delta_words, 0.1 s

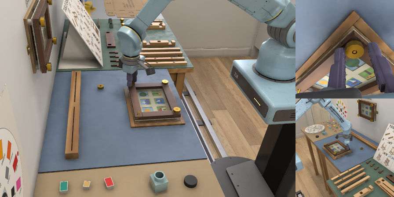R -32 585 959, 0 100 0, 43 0 90, 30. Base. Camera 640, 3 56 83, 100 -6 0

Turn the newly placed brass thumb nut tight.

R right 1 down 3 tipaway 0 close 13 B500500500
